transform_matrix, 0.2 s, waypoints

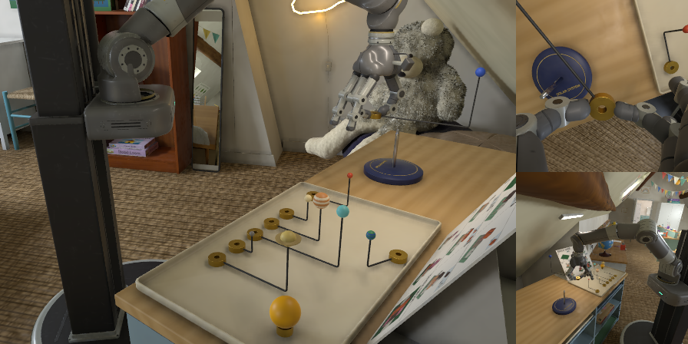R 670 -140 904, 0 -4 -100, -95 -32 1, 27, tips 0 -26 157, 30 94 176, 0 24 159, -30 98 175. Base. Camera 238 -1188 1207, 12 92 -38, 99 -13 0
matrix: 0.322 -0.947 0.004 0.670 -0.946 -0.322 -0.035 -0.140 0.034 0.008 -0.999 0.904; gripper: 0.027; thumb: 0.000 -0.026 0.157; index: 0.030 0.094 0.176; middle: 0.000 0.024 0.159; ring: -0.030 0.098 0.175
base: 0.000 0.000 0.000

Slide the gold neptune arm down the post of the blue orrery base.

matrix: 0.354 -0.935 0.022 0.714 -0.934 -0.355 -0.041 -0.115 0.047 -0.006 -0.999 0.894; gripper: 0.012; thumb: 0.000 -0.014 0.152; middle: 0.000 0.004 0.150
base: 0.000 0.000 -0.001
